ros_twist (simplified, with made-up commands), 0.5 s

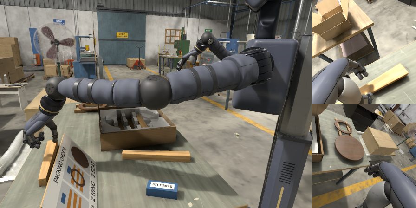R 448 -248 266, 0 0 -100, 100 0 0, 96, tips 15 -12 123, 21 106 124, 4 106 125, -13 107 122, -28 104 102. L 676 552 84, 3 -27 -96, -68 -71 17, 39, tips 15 -20 124, 24 -74 125, 6 -74 125, -10 -40 66, -22 -39 59. Base. Camera 44 923 428, 44 -85 -30, -88 -47 3

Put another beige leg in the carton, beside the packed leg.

right_twist: {linear: {x: 0.000, y: 0.000, z: 0.000}, angular: {x: 0.00, y: 0.00, z: 0.00}}
right_gripper: {position: 0.096}
right_thumb: {thumb_x: 0.000, thumb_y: 0.000, thumb_z: 0.000}
right_index: {index_x: 0.000, index_y: 0.000, index_z: 0.000}
right_middle: {middle_x: 0.000, middle_y: 0.000, middle_z: 0.000}
right_ring: {ring_x: 0.000, ring_y: 0.000, ring_z: 0.000}
right_little: {little_x: 0.000, little_y: 0.000, little_z: 0.000}
left_twist: {linear: {x: 0.001, y: 0.001, z: -0.022}, angular: {x: 0.00, y: 0.00, z: 0.00}}
left_gripper: {position: 0.039}
left_thumb: {thumb_x: 0.000, thumb_y: 0.000, thumb_z: 0.000}
left_index: {index_x: 0.000, index_y: 0.000, index_z: 0.000}
left_middle: {middle_x: 0.000, middle_y: 0.000, middle_z: 0.000}
left_ring: {ring_x: 0.000, ring_y: 0.000, ring_z: 0.000}
left_little: {little_x: 0.000, little_y: 0.000, little_z: 0.000}
cmd_vel: {linear: {x: 0.000, y: 0.000}, angular: {z: 0.000}}
